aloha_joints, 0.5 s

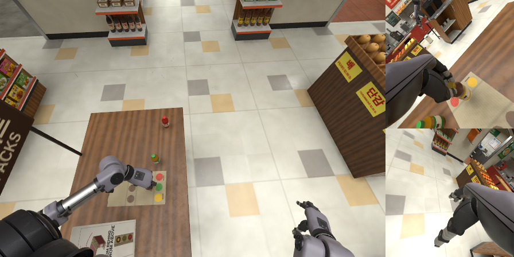R joints -12 20 113 14 -63 8, 423 -355 198, 0 0 -100, 100 0 0, 96, tips 15 -12 123, 26 105 124, 5 106 125, -16 106 122, -40 102 103. L joints -37 35 123 61 -63 -65, 213 285 145, 0 1 -100, -29 96 1, 13, tips 15 -31 124, 22 -59 125, 5 -59 125, -12 -42 56, -28 -40 51. Torso joints 686. Base. Head 30 62. Camera 216 32 960, 41 23 -88, 50 -87 0
[-0.648, 0.610, 2.154, 1.058, -1.092, -1.139, 0.14, 0.015, -0.031, 0.124, 0.022, -0.059, 0.125, 0.005, -0.059, 0.125, -0.012, -0.042, 0.056, -0.028, -0.040, 0.051, -0.205, 0.342, 1.965, 0.250, -1.098, 0.145, 1.00, 0.015, -0.012, 0.123, 0.026, 0.105, 0.124, 0.005, 0.106, 0.125, -0.016, 0.106, 0.122, -0.040, 0.102, 0.103, 0.686, 0.000, 0.000, 0.000, 0.522, 1.081]

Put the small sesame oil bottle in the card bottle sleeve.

[-0.627, 0.356, 2.158, 0.907, -1.302, -1.320, 0.00, 0.017, -0.047, 0.119, 0.021, -0.050, 0.122, 0.005, -0.052, 0.122, -0.011, -0.041, 0.057, -0.027, -0.039, 0.052, -0.205, 0.341, 1.965, 0.251, -1.098, 0.144, 1.00, 0.015, -0.012, 0.123, 0.026, 0.105, 0.124, 0.005, 0.106, 0.125, -0.016, 0.106, 0.122, -0.040, 0.102, 0.103, 0.686, 0.000, 0.000, 0.000, 0.522, 1.081]
